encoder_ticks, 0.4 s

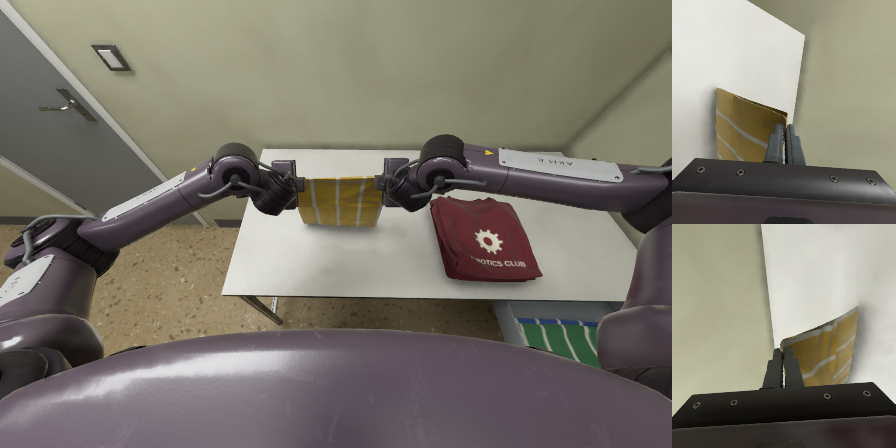R joints 87 47 -98 118 -56 -52 56, 566 -137 1110, 77 0 -64, -64 -1 -77, 3. L joints 57 43 -64 117 -66 -65 45, 560 120 1109, 77 1 -63, 63 1 77, 3. Torso joints 868. Base. Head 0 57. Camera 126 0 1565, 54 0 -84, 0 -100 0
3042,2583,929,3388,1405,1453,2690,3,2695,2534,1315,3374,1293,1305,2556,3,868,0,0,2048,2049,2701

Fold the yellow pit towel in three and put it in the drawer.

3079,2594,966,3424,1348,1442,2729,5,2727,2521,1358,3402,1190,1291,2627,4,868,0,0,2048,2049,2700
